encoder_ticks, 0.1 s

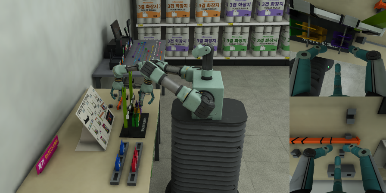R joints 94 29 -107 40 130 -91 -26, 682 -347 74, 11 0 -99, 45 89 5, 32, tips 0 -24 147, 20 12 147, -21 12 146. L joints 119 -16 -114 85 -91 77 30, 440 -167 144, 21 1 -98, 73 -66 15, 63, tips 0 40 147, 34 -20 147, -34 -20 147. Torso joints 262. Base. Camera 118 1583 1052, 16 -89 -44, -99 -16 -3
3116,2373,828,2505,3527,1008,1754,32,0,-24,147,20,12,147,-21,12,146,3401,1866,755,3016,1008,2919,2389,63,0,40,147,34,-20,147,-34,-20,147,262,0,0,2048

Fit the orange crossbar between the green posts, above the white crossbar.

3116,2373,828,2505,3526,1008,1754,32,0,-24,147,21,12,147,-21,12,147,3400,1866,755,3016,1008,2919,2389,64,0,40,147,35,-20,146,-35,-20,147,262,0,0,2048
